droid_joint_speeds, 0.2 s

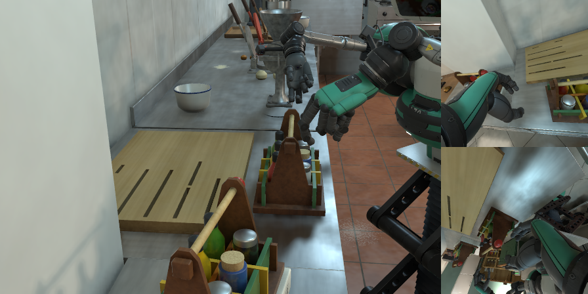R joints 111 123 -89 133 137 -79 133, 318 -284 196, 44 90 -6, -21 4 -98, 42, tips 15 18 124, 24 75 126, 6 75 125, -10 40 66, -21 39 59. L joints 115 69 -82 129 82 -72 64, 455 145 222, 5 -26 -97, -100 7 -7, 41, tips 15 -19 125, 24 -75 126, 6 -75 125, -10 -40 66, -21 -39 60. Torso joints 229. Base. Camera 896 930 549, -27 -89 -36, -95 30 -3

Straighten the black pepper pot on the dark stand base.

done
